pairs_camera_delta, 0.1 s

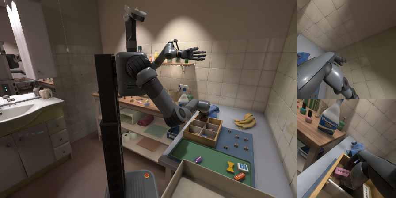R 427 175 1081, 5 90 44, 52 -40 76, 8, tips 17 29 123, 25 63 124, 6 45 63, -14 43 56. L 366 -334 943, 70 9 -71, -71 -8 -70, 96, tips 17 13 122, 29 -106 123, 6 -107 125, -18 -107 121. Base. Camera 552, -1 -95 -32

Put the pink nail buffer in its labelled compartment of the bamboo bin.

R: position x=+0 y=+6 z=+2 rotation rx=+0.0 ry=+0.1 rz=-0.1 grip=-8 thumb thumb_x=+2 thumb_y=+8 thumb_z=-2 index index_x=-1 index_y=-8 index_z=-3 middle middle_x=+0 middle_y=+0 middle_z=+1 ring ring_x=+0 ring_y=+0 ring_z=+0 | L: position x=+0 y=+0 z=+0 | base forward=+0 left=+0 turn_left=+0.0
